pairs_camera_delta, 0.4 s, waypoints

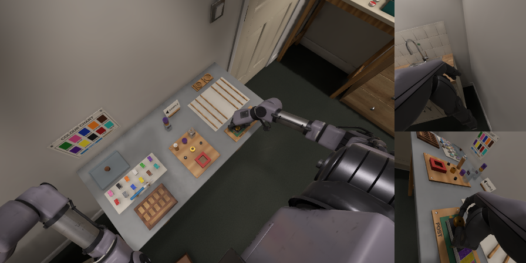R 210 -20 925, 0 36 93, -100 -1 1, 11, tips 15 27 108, 22 64 110, 5 43 74, -11 40 66, -27 37 59. L -526 281 483, -38 16 91, 61 -70 38, 96, tips 15 12 123, 26 -105 124, 5 -106 125, -16 -106 122, -40 -102 103. Base. Camera 887, 0 -36 -93

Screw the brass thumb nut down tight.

R: position x=+1 y=+1 z=+1 rotation rx=+0.0 ry=+4.9 rz=+12.9 grip=-11 thumb thumb_x=+1 thumb_y=+7 thumb_z=-3 index index_x=-1 index_y=-9 index_z=-4 middle middle_x=+0 middle_y=+0 middle_z=-2 ring ring_x=+0 ring_y=+0 ring_z=-2 little little_x=+0 little_y=+1 little_z=-2 | L: position x=+0 y=+0 z=+0 | base forward=+0 left=+0 turn_left=+0.0
